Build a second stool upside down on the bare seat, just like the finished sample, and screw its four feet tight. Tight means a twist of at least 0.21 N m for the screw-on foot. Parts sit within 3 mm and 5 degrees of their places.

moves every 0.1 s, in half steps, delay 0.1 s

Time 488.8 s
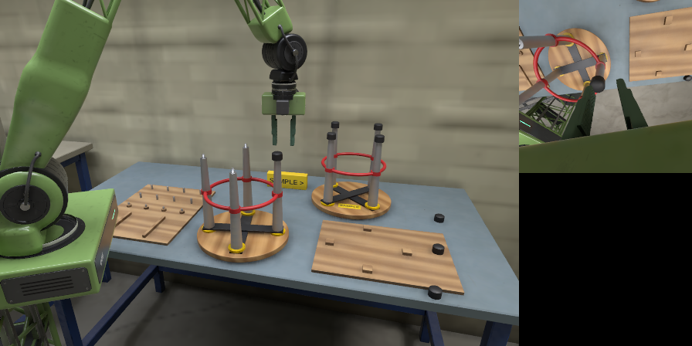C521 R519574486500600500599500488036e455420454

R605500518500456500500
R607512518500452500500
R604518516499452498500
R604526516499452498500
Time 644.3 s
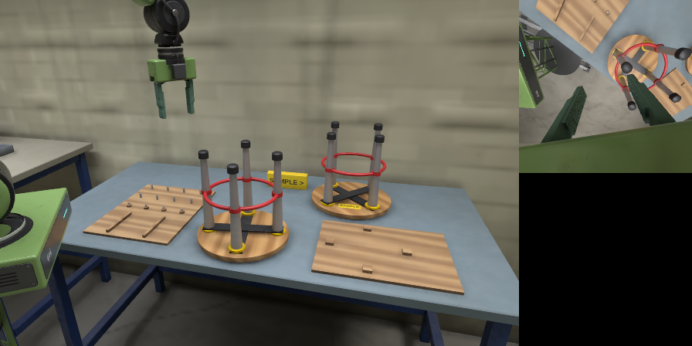C521 R446552486500600500578500562071e383404441

hold
hold
hold
hold
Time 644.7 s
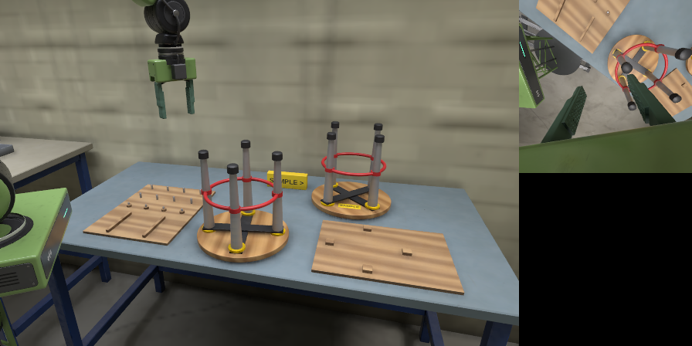C521 R446552487500600500578500562071e383404441

hold
hold
hold
hold
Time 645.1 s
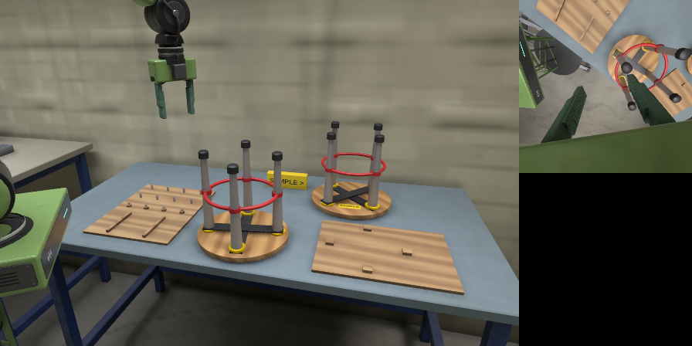C521 R446552487500600500578500562071e383404441

done
